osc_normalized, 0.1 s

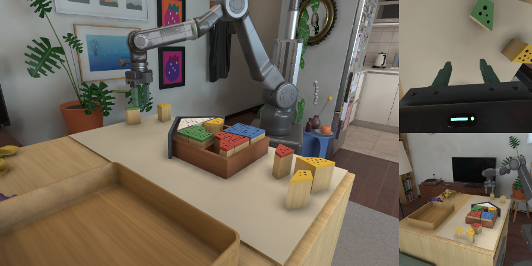R 420 -494 128, 0 1 -100, -100 4 0, 57. Base. Camera 1226 74 354, -87 -34 -35, -37 93 2

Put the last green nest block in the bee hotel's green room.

[-0.068, -0.140, -0.032, 0.000, 0.000, 0.000, -0.04, 0.000, 0.000, 0.000]
